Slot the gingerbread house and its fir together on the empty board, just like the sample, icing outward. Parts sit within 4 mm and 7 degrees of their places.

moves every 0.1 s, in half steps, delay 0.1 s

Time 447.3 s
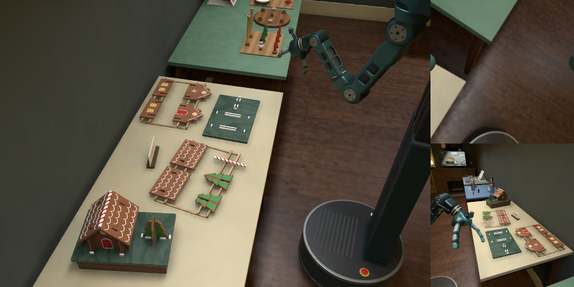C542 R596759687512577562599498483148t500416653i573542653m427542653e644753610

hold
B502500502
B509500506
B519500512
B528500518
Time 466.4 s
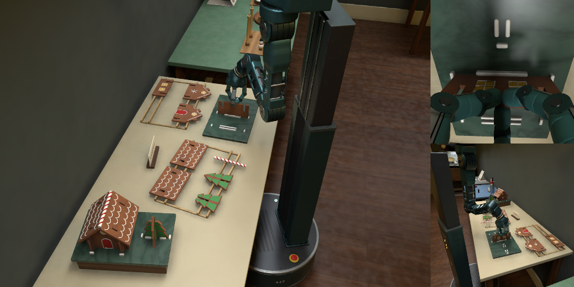C542 R521797649494599489572497431005t500491649i507504649m487507651e556757582

R498502491507500499500
hold
hold
hold
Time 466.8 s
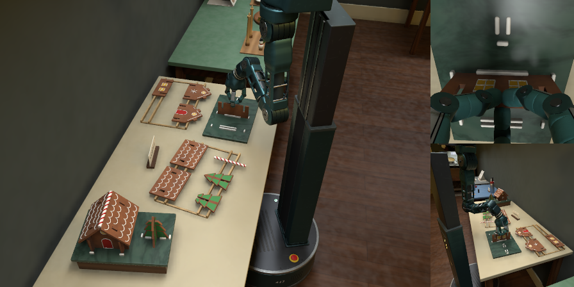C542 R521797647495600494572500431005t500491649i507504649m487507651e558756578

Rt500502499i496498498m510494495
Rt500496501i502501500m504498498
Rt500490503i509505503m497502501
Rt500489503i510506503m495503501
Rt500491502i510506503m495503501
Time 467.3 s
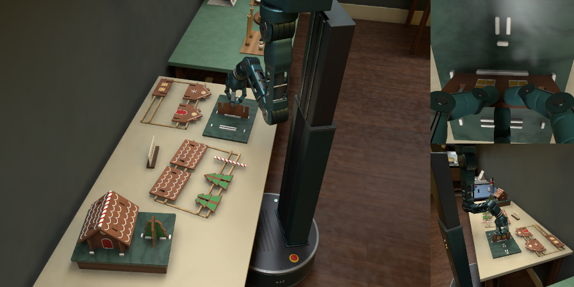C542 R521797647495600494572500431014t500485651i512507650m486508652e558756578

Rt500496501i505503502
Rt500499500i502501501
hold
hold
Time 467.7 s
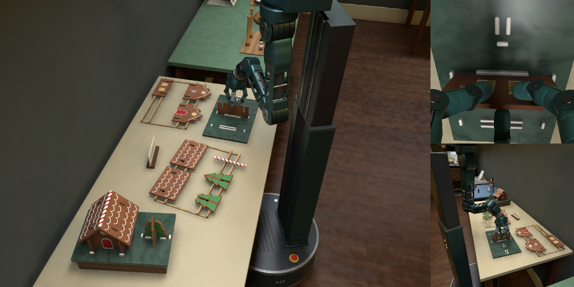C542 R521797647495600494572500431026t500479652i519511653m482511652e558756578

hold
hold
hold
R500498500m501500500
R500496500
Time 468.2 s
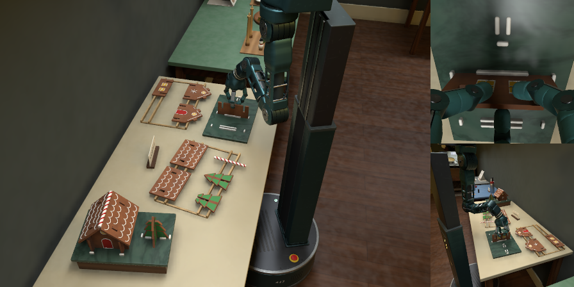C542 R521797647495600494572500431026t500479652i518511653m481511652e558756578

R500490500502500499500
R501480502
R501470502502498499500t500497500i502501500m497502500
R501462502505490493500t500493500i506503500m493504500
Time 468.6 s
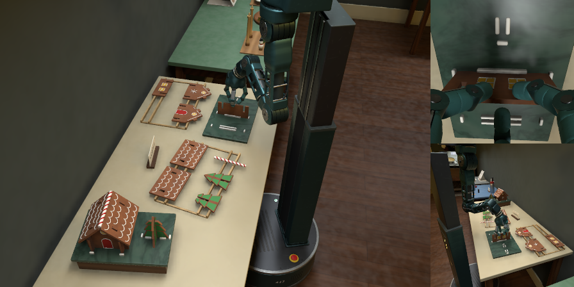C542 R521794647495600495572500431025t500479652i519511653m482510652e558756579

R500460503510478487500
R497468505515466480500t500496500
R492476506521454475500
R487486510528444471500
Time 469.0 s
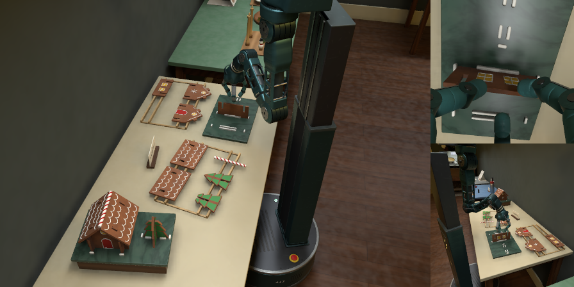C542 R521787648504600502582498442039t500472652i524514653m476514652e558757582

R486496514531438465500
R480500520531434462500
R474500525530432464500
R470500529531432465500
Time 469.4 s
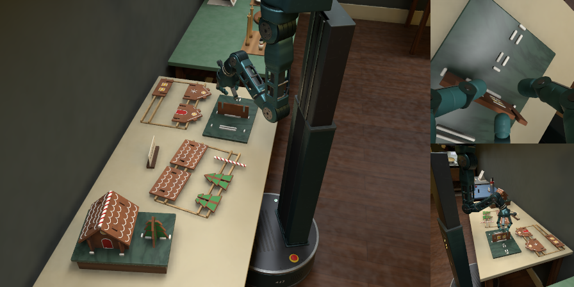C542 R518785653523591534597481487040t500472652i524514653m475514652e559757584

R468498533533434464500
R464496536533434464500
R461496538533434464500
R459494538534434463500
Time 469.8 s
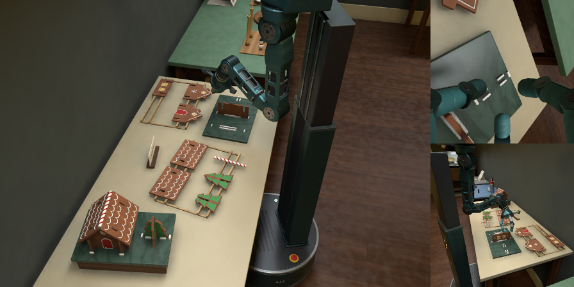C542 R510784661520573565585454526040t500472652i524514653m475514652e559757586

R454492539533436461500
R453490540535436460500
R453490540535436460500
R450488540535436460500
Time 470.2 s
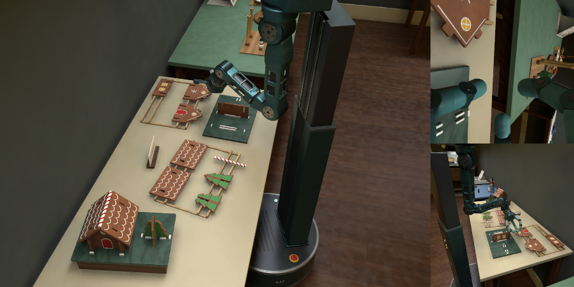C542 R500782670501550587549424543040t500472652i524514653m475514652e558757588

R449486538536438459500
R447486536535440457500
R446488535535440457500
R444488536537440456500
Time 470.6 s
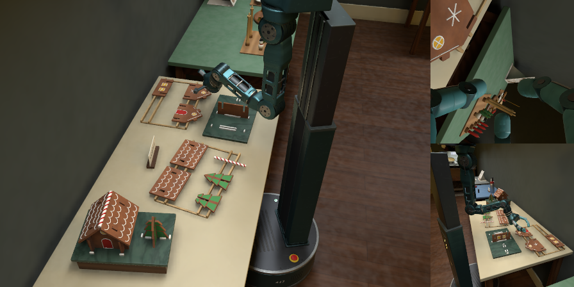C542 R488779679472530591504406532040t500472652i524514653m475514652e555758590

R445488533537440453500
R445488531537440453500
R447490529535442454500
R447492529535442454500
